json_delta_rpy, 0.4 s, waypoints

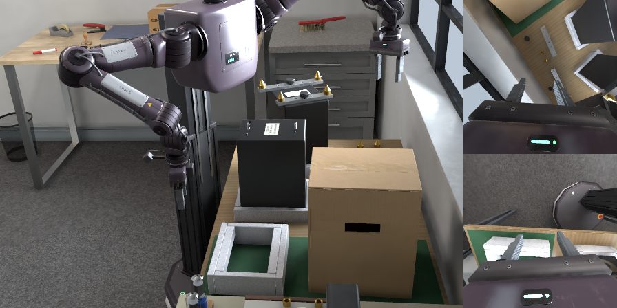R 180 -368 890, 0 1 -100, -63 77 0, 70. L 562 216 1163, 5 -5 -100, -100 7 -5, 58. Base. Camera 1278 -1406 1790, -58 68 -45, 78 62 -7

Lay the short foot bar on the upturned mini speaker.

{"right": {"position": {"x": -0.3, "y": -0.8, "z": -0.3}}, "left": {"position": {"x": -16.8, "y": -41.0, "z": -142.6}, "rotation": {"roll": 2.8, "pitch": 2.5, "yaw": 20.6}}, "base": {"forward": 0.0, "left": -0.2, "turn_left": 0.0}}
